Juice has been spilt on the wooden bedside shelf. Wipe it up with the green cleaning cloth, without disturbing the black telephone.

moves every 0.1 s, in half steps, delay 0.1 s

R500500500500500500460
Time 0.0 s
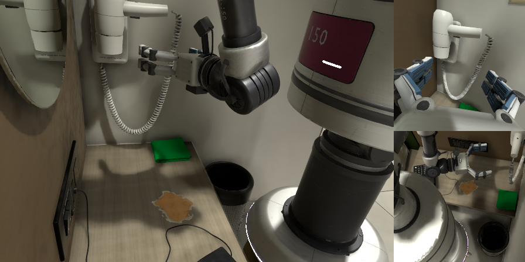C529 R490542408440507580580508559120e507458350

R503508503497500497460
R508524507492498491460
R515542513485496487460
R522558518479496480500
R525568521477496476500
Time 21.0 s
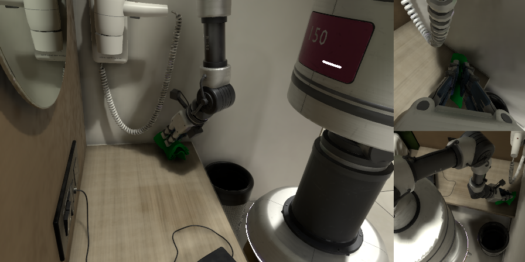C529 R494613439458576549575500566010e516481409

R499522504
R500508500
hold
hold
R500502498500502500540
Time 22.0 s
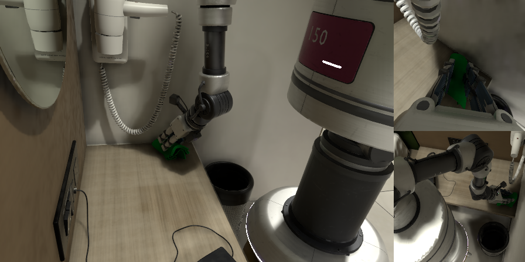C529 R494616440458576549576500565034e519485409

R508456488500500500536
R511452483
R515444476
R518438471
R519434465
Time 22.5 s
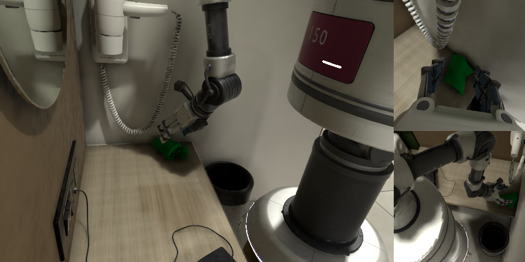C529 R497605436458576549576500565074e513474408

R521438463
R516450470
R512466479
R506482490
hold
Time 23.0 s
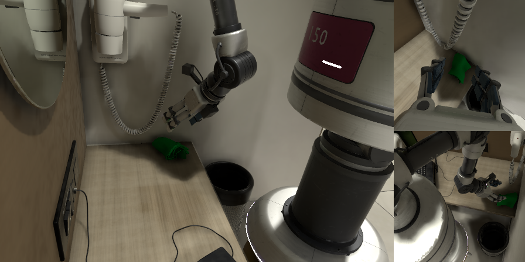C529 R501590427458576549576500565075e508462403

hold
hold
hold
hold
R500500498
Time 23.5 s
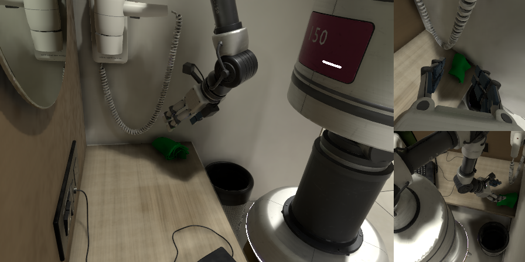C529 R501589427458576549576500565075e508461403

hold
R500500500
hold
hold
hold
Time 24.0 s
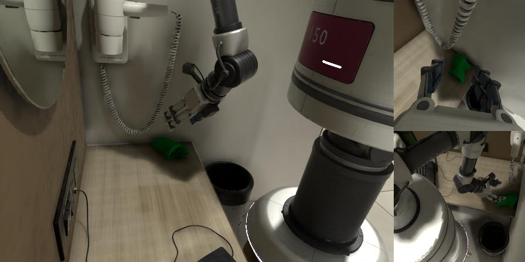C529 R501589427458576549576500565075e508461402

hold
hold
hold
hold
hold
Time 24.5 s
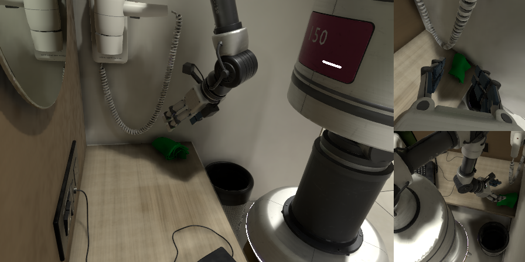C529 R501589427458576549576500565075e508461402

done
